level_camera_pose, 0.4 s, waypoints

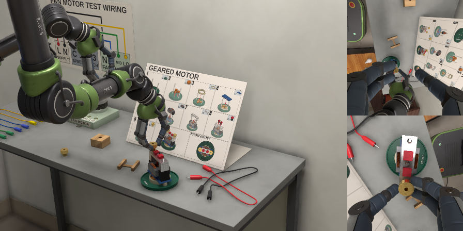R -88 738 1523, 0 100 -1, -82 0 -58, 17, tips 0 -18 145, 12 17 146, -12 16 147. L -225 546 1604, 32 94 9, 60 -28 75, 33, tips 0 26 145, 12 -24 147, -12 -24 147. Base. Camera 855, -1 39 92, 100 4 0
R478685631500600499418500442017t500500500i500500500m500500500 L444636651532594509560472575033t500500500i500500500m500500500 B500500500

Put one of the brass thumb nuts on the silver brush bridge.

R478684631500600499418500442027t500495500i500504500m500504500 L437653657523597503537489592033t500499500
